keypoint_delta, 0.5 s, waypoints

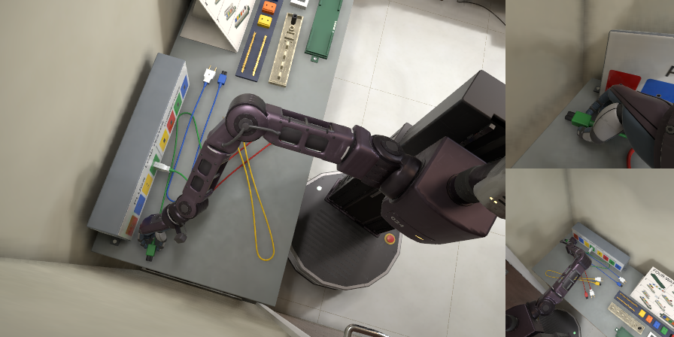R -203 1083 83, -11 81 -58, -98 0 18, 12, tips 13 21 104, 13 56 106, 5 37 62, -8 34 55, -18 33 50. Base. Camera 1915, 6 96 27, 100 -6 0

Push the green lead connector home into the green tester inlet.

R499500500490501503514501499t502520494i504478493m500500497r500500497l500500498
